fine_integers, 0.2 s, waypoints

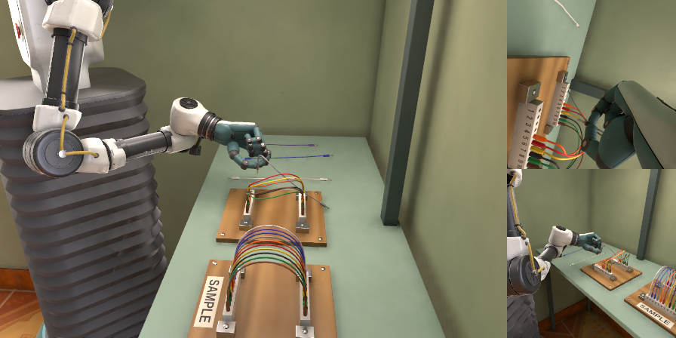R 274 -447 97, -9 -91 -42, 99 -11 3, 0, tips 18 38 106, 19 53 108, 7 45 62, -10 43 56, -22 42 51. Base. Camera -227 -1154 513, 51 74 -44, 82 -57 -1
27410,-44688,9696,16201,14273,-10133,0,1802,3800,10557,1907,5257,10759,662,4478,6236,-1017,4344,5602,-2180,4177,5088,0,0,0

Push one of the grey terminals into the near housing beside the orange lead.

24675,-43976,9090,15844,13844,-10563,0,2040,5974,9062,2406,3148,8947,662,4483,6232,-1027,4351,5593,-2136,4174,5097,3,3,-2
